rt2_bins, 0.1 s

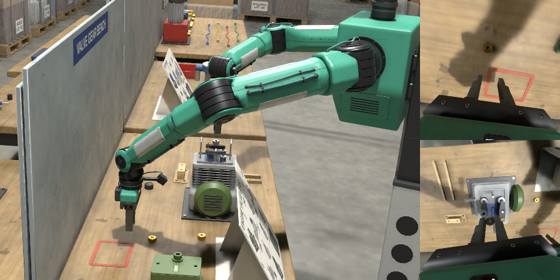R 523 94 276, 1 1 -100, -50 86 0, 20. L 626 474 67, 0 0 -100, -38 92 0, 35. Base. Camera -214 1908 933, 36 -87 -34, -91 -41 6

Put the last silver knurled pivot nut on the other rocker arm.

0 125 136 128 128 128 160 255 128 128 128 128 128 128 173 128 128 128
